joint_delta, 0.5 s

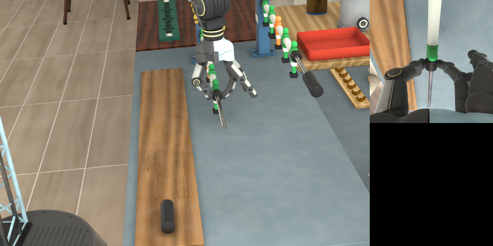R joints -38 96 -63 87 96 62 -60, 755 -25 121, 0 -1 -100, 99 14 0, 20, tips 0 -23 174, 30 94 176, 0 20 177, -30 108 170. Torso joints 878. Camera 853 -1587 873, -11 87 -48, 99 9 -8

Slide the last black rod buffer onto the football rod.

R489496504504499501507486t500539479i500500500m500441456r500500500
